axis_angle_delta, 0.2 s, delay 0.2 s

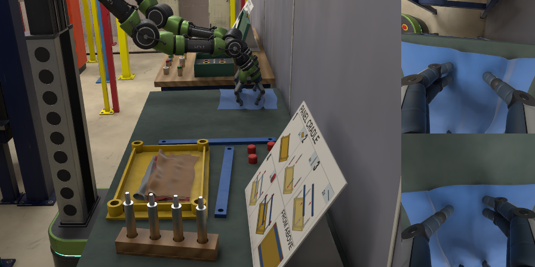R 712 -111 24, -3 0 -100, -100 -1 3, 45, tips 0 -32 146, 12 31 147, -12 31 147. L 713 78 20, -3 1 -100, 100 0 -3, 47, tips 0 33 145, 12 -32 147, -12 -31 147. Base. Camera 635 -1898 668, -7 91 -40, 100 5 -4

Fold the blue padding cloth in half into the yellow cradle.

right position: 0.0 0.0 -0.2; gripper: 4.6; thumb: 0.0 0.0 0.0; index: 0.0 0.0 0.0; middle: 0.0 0.0 0.0
left position: -0.1 0.0 -0.1; gripper: 4.7; thumb: 0.0 0.0 0.0; index: 0.0 -0.1 0.0; middle: 0.0 0.0 0.0
